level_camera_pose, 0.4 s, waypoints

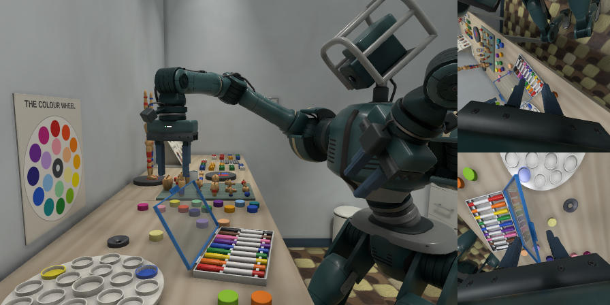R -131 137 704, 1 100 1, -98 0 21, 51. L 219 112 498, -26 75 61, 10 65 -76, 34. Base. Camera 331, 0 13 99, 100 -1 0
R467534426501600501402500521051 L555528374474575561510565424034 B500500500

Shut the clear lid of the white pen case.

R467546426501600501402500521047
